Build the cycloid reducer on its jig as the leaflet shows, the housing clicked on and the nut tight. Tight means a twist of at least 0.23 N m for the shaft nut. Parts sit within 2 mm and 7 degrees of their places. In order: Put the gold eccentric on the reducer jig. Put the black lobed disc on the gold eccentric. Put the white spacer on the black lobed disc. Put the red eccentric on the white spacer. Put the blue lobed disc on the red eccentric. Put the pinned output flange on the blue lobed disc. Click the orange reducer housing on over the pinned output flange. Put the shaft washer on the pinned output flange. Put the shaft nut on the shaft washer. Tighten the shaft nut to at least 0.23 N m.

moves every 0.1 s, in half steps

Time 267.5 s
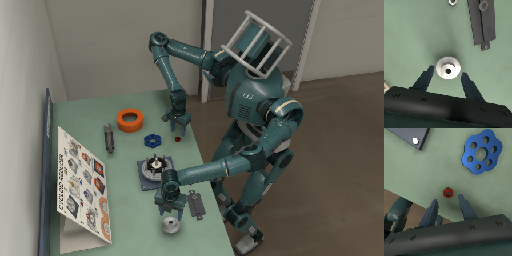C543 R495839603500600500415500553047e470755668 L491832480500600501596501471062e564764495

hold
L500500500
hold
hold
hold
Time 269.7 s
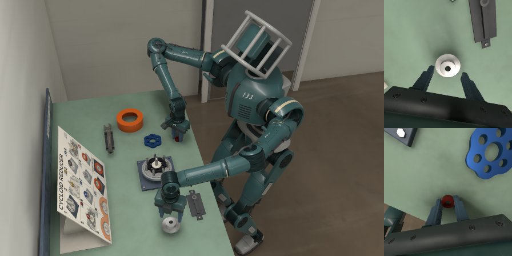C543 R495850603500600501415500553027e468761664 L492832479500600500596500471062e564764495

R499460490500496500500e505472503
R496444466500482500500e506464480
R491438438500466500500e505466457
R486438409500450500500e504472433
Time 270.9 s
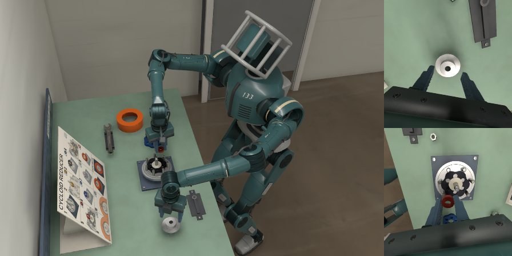C543 R476818552501600501411501454027e475754626 L492832479500600500596500471062e564764495

R473510468499476502500
R486512486
hold
hold
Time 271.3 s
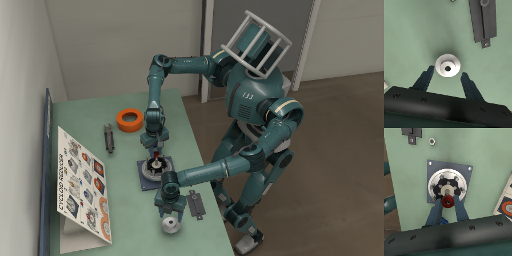C543 R473819548500600500417501445027e476757622 L492832479500600500596500471062e564764495

hold
R500502500500498500500
R503506499
R504510501499498502500
R503510499
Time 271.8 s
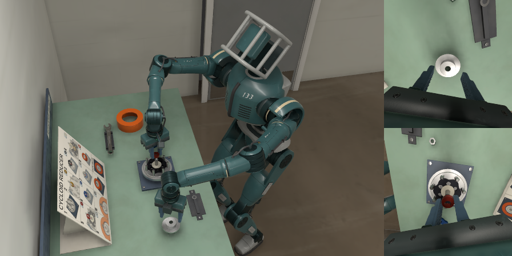C543 R473820548500600500417500444027e476757622 L492832479500600500596500471062e564764495

R500510500
R500512500
R500512500
R500512500
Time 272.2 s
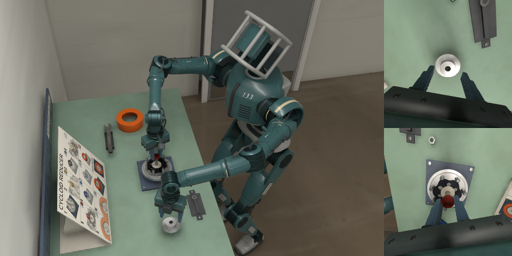C543 R473823548500600500417500444027e475758622 L492832479500600500596500471062e564764495

R500512500
R500512500
R500512500
R500512500
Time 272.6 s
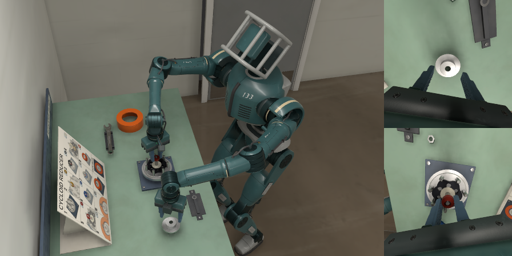C543 R473825548500600500417500444027e475759622 L492832479500600500596500471062e564764495

R500512500
R500512500
R500512500
R500512500
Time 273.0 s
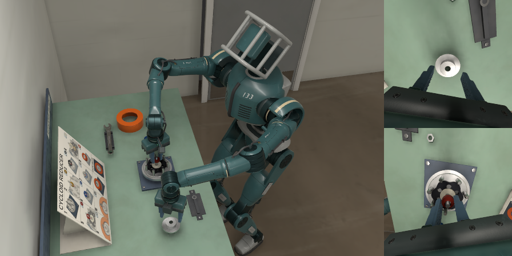C543 R473828548500600500417500444027e475761622 L492832479500600500596500471062e564764495

R500512500
R500512500
R500512500
R500512500
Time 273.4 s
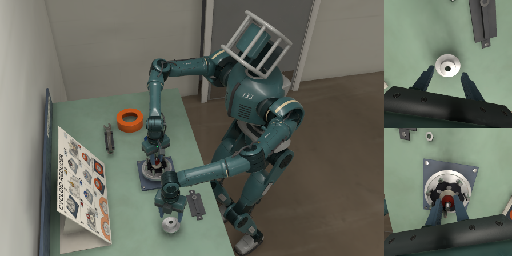C543 R473830548500600500417500444027e475762621 L492832479500600500596500471062e564764495

R500512500
R500512500
R500510500
R500512500
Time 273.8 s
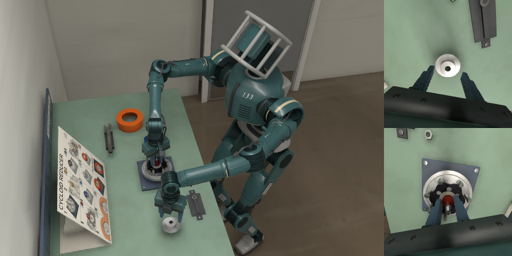C543 R473833548499600500417500444027e475763621 L492832479500600500596500471062e564764495

R500512500
R500512500
hold
hold
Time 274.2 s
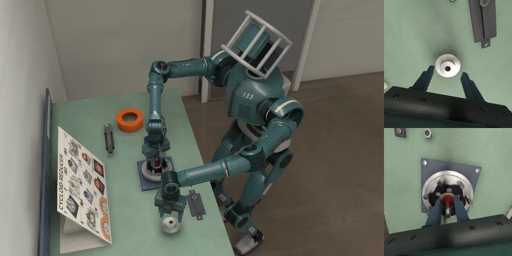C543 R473835548500600500417500444027e474764621 L492832479500600500596500471062e564764495

hold
R500500500
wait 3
R500500500500500500510
hold
hold
